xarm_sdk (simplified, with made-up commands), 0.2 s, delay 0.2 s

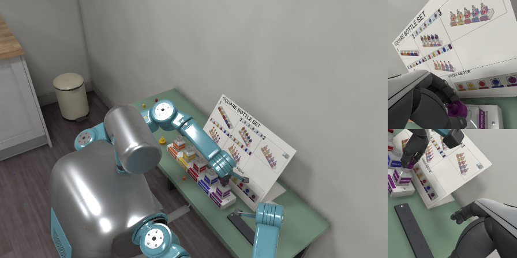R 440 -341 153, -1 0 -100, 92 39 -1, 96, tips 15 -10 123, 24 102 125, 7 105 126. L 476 -105 122, 0 0 -100, -77 -64 0, 25, tips 16 -27 124, 24 -67 125, 6 -67 124. Base. Camera -148 -657 1092, 47 58 -66, 81 -59 6
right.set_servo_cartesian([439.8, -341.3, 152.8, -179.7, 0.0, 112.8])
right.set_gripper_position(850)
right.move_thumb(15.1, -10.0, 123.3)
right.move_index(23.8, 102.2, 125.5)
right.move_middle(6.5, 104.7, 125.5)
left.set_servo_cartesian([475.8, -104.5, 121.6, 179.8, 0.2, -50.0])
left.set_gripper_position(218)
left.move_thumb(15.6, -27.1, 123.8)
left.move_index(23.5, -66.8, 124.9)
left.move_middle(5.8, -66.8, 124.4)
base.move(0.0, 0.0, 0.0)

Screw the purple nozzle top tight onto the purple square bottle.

right.set_gripper_position(542)
right.move_thumb(15.2, 12.2, 124.8)
right.move_index(23.6, 85.9, 125.5)
right.move_middle(6.5, 84.7, 125.5)
left.set_servo_cartesian([477.1, -104.7, 114.4, 179.8, 0.2, -50.0])
left.set_gripper_position(85)
left.move_thumb(16.6, -52.1, 115.8)
left.move_index(22.2, -54.6, 121.8)
left.move_middle(5.7, -54.3, 119.0)
